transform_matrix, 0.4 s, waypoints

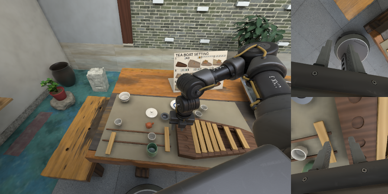R 369 -287 95, 0 0 -100, -40 -92 0, 38. L 400 430 261, 0 0 -100, 24 -97 0, 32. Base. Head -18 46. Camera 126 -25 664, 66 -22 -72, -32 -95 0
right matrix: 0.916 -0.402 0.001 0.369 -0.402 -0.916 -0.005 -0.287 0.003 0.004 -1.000 0.095; gripper: 0.038
left matrix: 0.970 0.244 0.002 0.400 0.244 -0.970 -0.003 0.430 0.001 0.003 -1.000 0.261; gripper: 0.032
base: 0.000 0.000 0.000
head: -0.323 0.808

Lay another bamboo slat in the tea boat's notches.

right matrix: 0.916 -0.402 0.003 0.387 -0.402 -0.916 -0.002 -0.244 0.003 0.001 -1.000 0.074
left matrix: 0.970 0.244 0.001 0.400 0.244 -0.970 -0.004 0.430 0.000 0.004 -1.000 0.260
head: -0.324 0.808
